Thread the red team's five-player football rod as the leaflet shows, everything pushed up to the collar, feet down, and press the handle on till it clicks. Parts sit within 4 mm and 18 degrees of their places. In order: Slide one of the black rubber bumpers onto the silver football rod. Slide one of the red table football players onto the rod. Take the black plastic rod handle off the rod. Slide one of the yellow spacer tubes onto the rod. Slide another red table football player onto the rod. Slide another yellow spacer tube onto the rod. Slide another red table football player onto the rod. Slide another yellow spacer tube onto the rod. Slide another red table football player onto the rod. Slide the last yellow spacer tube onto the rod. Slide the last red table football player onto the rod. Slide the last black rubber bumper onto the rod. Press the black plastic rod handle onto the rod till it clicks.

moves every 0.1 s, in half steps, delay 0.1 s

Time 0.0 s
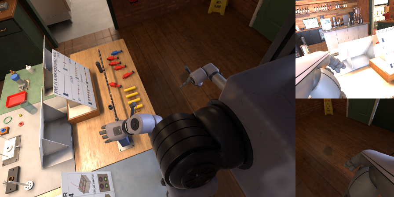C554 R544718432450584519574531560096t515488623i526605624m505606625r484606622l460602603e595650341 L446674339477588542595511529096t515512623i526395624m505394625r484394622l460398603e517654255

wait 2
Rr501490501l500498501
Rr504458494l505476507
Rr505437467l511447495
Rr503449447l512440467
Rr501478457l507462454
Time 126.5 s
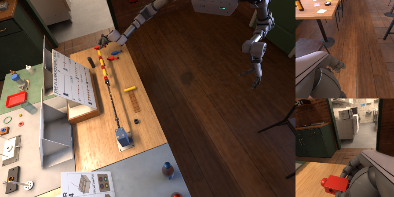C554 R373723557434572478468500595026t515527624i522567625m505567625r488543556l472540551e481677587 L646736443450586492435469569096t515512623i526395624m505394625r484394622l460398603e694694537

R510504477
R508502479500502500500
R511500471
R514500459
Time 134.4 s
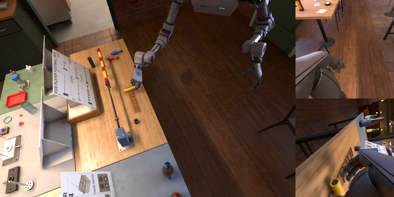C554 R449744455441578480532500405040t515520624i523574625m505574625r489540566l473538559e516706551 L646736443450586492435469569096t515512623i526395624m505394625r484394622l460398603e694694537

R494512499
hold
hold
hold
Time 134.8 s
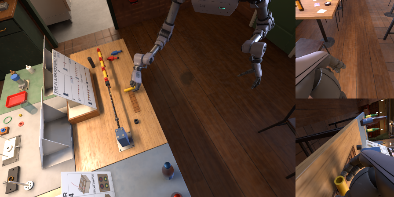C554 R447747455441578480532500405040t515520624i523574625m505574625r489540566l473538559e515705550 L646736443450586492435469569096t515512623i526395624m505394625r484394622l460398603e694694537

Rt500503500i500497500m500497500
Rt500506500i499494500m500493500
Rt500509500i499491500m500491500
Rt500510500i499490500m500489500
Rt500509500i500496500m500495500
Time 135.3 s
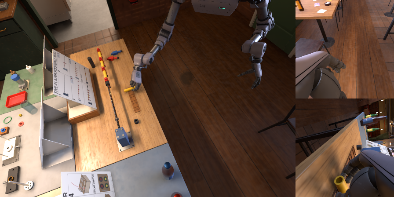C554 R447747455441578480532500405025t515526624i522567625m505567625r489540566l473538559e515705550 L646736443450586492435469569096t515512623i526395624m505394625r484394622l460398603e694694537

Rt500502500i500496500m500495500
Ri500499500m500499500
Rt501505498i500495499m500496498r500500498l500500499
Rt502512496i500494498m500495497r500500497l500500497
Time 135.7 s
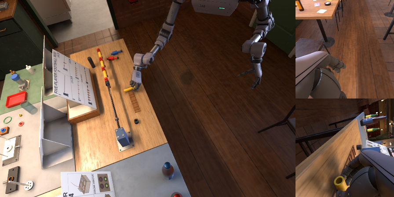C554 R447747455441578480532500405019t515529624i522563625m505562626r489540566l473538559e515705550 L646736443450586492435469569096t515512623i526395624m505394625r484394622l460398603e694694537

Rt502513496
R500490500t501513496i499493498m500494498r500500497
R500470500t501510498i499494499m500495499r500500497l500500498
R497450514500506500500t500507499m500497500l500500498
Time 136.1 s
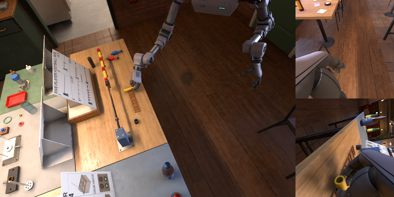C554 R447744455441578480532500405016t515531623i522563625m505560624r489540562l473538556e515705550 L647736443450586492435469569096t515512623i526395624m505394625r484394622l460398603e694694537

R490438541500516502500r500500497l500500498
R483442567500524502500t501509498m500498499l500501498
R476452580500530502500r500501497l500501498
R468460583500534502500t502511497i500494498m500497499l500501498
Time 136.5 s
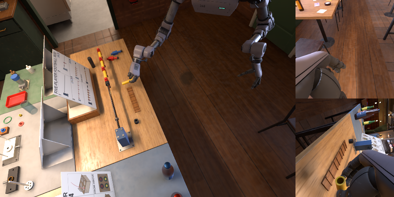C554 R445733465438577488519500402016t514531624i522562626m505560625r489540559l473538554e513705558 L647736443450586492435469569096t515512623i526395624m505394625r484394622l460398603e694694537

R461466585500536502500t502512496i499493497r500501498l500501498
R455468584500536504500m500496498r500501499
R449472585500536504500t501514496i499490497m500494498r500501499l500501499
R443474583500536504500r500501499l500501499
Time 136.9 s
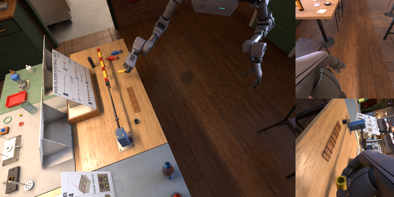C554 R435725487435576506490499401015t515531624i522562625m505560625r488542557l472540551e505700577 L647736443449586492435469569096t515512623i526395624m505394625r484394622l460398603e694694537

R442478583500536504500t501511497i499491498m500496499r500501499
R440480578500536504500t502510497i499493498
R438480578500536504500t502512497i499492498
R438480578502536502500t502510498i499493498
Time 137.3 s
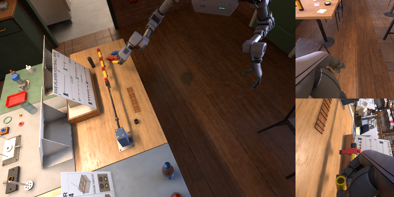C554 R422720505437575523463498407015t515531624i522562626m505560625r488543556l472540551e495690589 L647736443449586492435469569096t515512623i526395624m505394625r484394622l460398603e694694537

R438480580502536502500m500497499
R438482578500534504500
R436482580500536504500t501510497
R434482580500536504500
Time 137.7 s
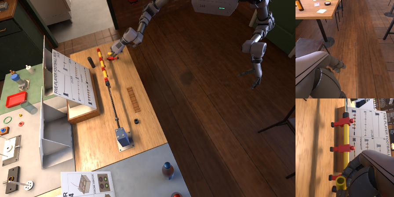C554 R408716524444573539440497420015t515531624i522562626m505560625r488543556l472540551e484674598 L647736443449586492435469569096t515512623i526395624m505394625r484394622l460398603e694694537

R434482576500534502500t501511497
R432484578500536502500i499492498
R430488575500534504500
R426492573500534504500t502512496m500496498
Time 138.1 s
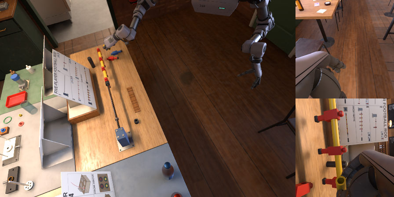C554 R396713539454573551423496436015t514531624i522562626m505560625r488543556l472540551e478664600 L646736443449586492435469569096t515512623i526395624m505394625r484394622l460398603e694694537

R421494568500534504500t502513496i499491497
R417500564500532502500t502514496m500495498
R416508556502530502500
R423526543502526504500
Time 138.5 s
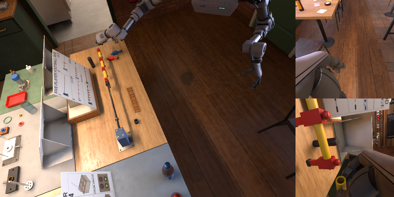C554 R378712555466572560410494457015t515531624i522562626m505559625r488543556l472540551e476667593 L646736443450586492435469569096t515512623i526395624m505394625r484394622l460398603e694694537

R442548516502516504500
R464556498502508502500
R483552486
R494536483
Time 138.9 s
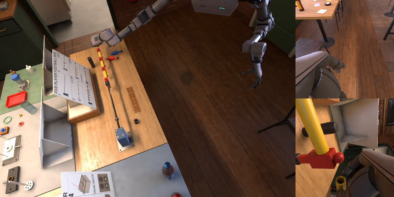C554 R367722558474572564405493469015t515531624i522562626m505559625r488543556l472540551e477677568 L646736443450586492435469569096t515512623i526395624m505394625r484394622l460398603e694694537

R499518490
Rt501510498i499493498m500498499
hold
hold
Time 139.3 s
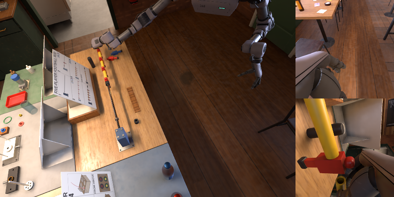C554 R367724557473572564406493468015t514531624i522562626m505560625r488543556l472540551e477678565 L646736443450586492435469569096t515512623i526395624m505394625r484394622l460398603e694694537

R503500492504500502500t502510497
R505500486510498503500
R506500482514498503500
R506500484514498505500
